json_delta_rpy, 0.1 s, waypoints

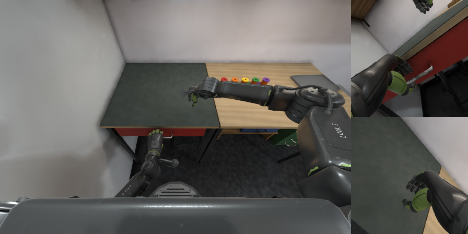R 571 -96 894, 0 0 -100, 97 24 0, 29, tips 15 25 124, 21 69 125, 4 69 125, -13 70 122, -28 72 109. L 409 86 762, 54 0 -84, -84 0 -54, 30, tips 15 -24 124, 21 -69 126, 4 -70 125, -13 -70 122, -27 -72 109. Base. Head 0 54. Camera 95 0 1416, 58 0 -81, 0 -100 0

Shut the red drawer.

{"right": {"position": {"x": 0.1, "y": 0.5, "z": -0.3}, "grip": 0.30, "thumb": {"thumb_x": -0.2, "thumb_y": -0.1, "thumb_z": 0.0}, "index": {"index_x": -0.1, "index_y": -0.8, "index_z": 0.0}, "middle": {"middle_x": 0.1, "middle_y": -1.6, "middle_z": -0.1}, "ring": {"ring_x": 0.1, "ring_y": -1.0, "ring_z": -0.1}, "little": {"little_x": 0.0, "little_y": -0.4, "little_z": 0.0}}, "left": {"position": {"x": -17.8, "y": 3.8, "z": 32.5}, "rotation": {"roll": 0.1, "pitch": 0.2, "yaw": -0.5}, "grip": 0.37, "thumb": {"thumb_x": 0.0, "thumb_y": 2.0, "thumb_z": 0.0}, "index": {"index_x": 0.0, "index_y": -2.9, "index_z": 0.0}, "middle": {"middle_x": 0.0, "middle_y": -2.9, "middle_z": 0.0}, "ring": {"ring_x": 0.0, "ring_y": -2.9, "ring_z": 0.0}, "little": {"little_x": 0.1, "little_y": -3.5, "little_z": 0.0}}, "base": {"forward": -0.6, "left": 0.0, "turn_left": 0.0}, "head": {"pan": -0.4, "tilt": 0.0}}
